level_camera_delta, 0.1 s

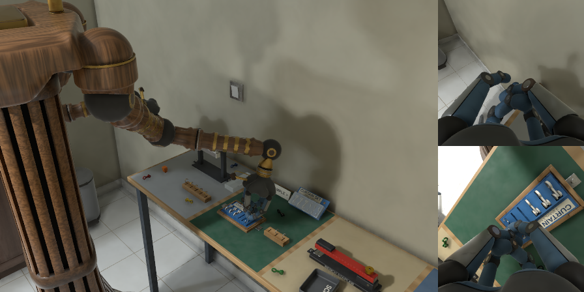R 106 1015 1288, -27 94 -20, 70 34 63, 0, tips 0 20 148, 6 0 176, 0 -23 110, -6 0 175. L -339 884 1942, 25 67 70, 51 -70 49, 0, tips 0 -20 147, 15 0 179, 0 24 107, -15 0 179. Base. Camera 1059, -1 48 88, 100 2 0

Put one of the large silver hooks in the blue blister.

R499499500500500500501t500507492i498499498m500497503r504500498 L499500500500500500501t500494494i500500500m500501505r500500499 B500500500
